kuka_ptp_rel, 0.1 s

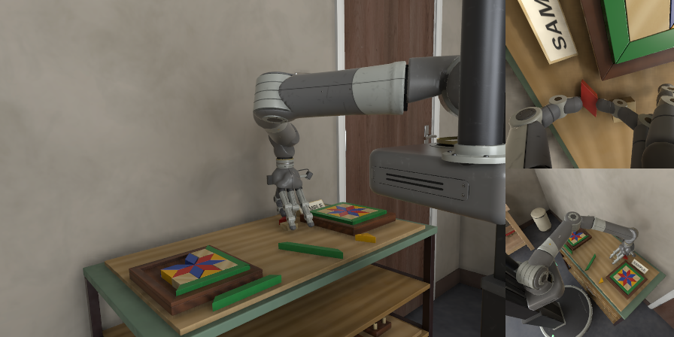R joints -44 88 -73 81 60 87 124, 694 52 831, 0 0 -100, -100 8 0, 21, tips 0 -24 158, 30 118 162, 0 20 160, -30 116 164. Torso joints 829. Base. Camera -400 635 1182, 91 -39 -14, -40 -92 -5

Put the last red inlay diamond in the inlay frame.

PTP_REL {A1 -0.03, A2 -0.23, A3 -0.05, A4 0.12, A5 -0.23, A6 0.11, A7 -0.08}
GRIP(6.4)
